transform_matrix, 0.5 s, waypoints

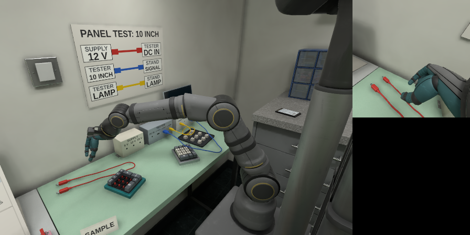R 546 332 100, 5 44 -90, 100 -8 2, 13, tips 13 21 105, 13 57 105, 5 37 62. Base. Camera -71 523 481, 63 -67 -39, -73 -68 -2
matrix: 0.063 0.997 0.054 0.546 0.895 -0.081 0.439 0.332 0.442 0.020 -0.897 0.100; gripper: 0.013; thumb: 0.013 0.021 0.105; index: 0.013 0.057 0.105; middle: 0.005 0.037 0.062
base: 0.000 0.000 0.000

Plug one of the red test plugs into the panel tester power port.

matrix: 0.177 0.980 0.094 0.591 0.866 -0.200 0.458 0.387 0.467 0.001 -0.884 0.043; gripper: 0.014; thumb: 0.012 0.021 0.104; index: 0.012 0.058 0.105
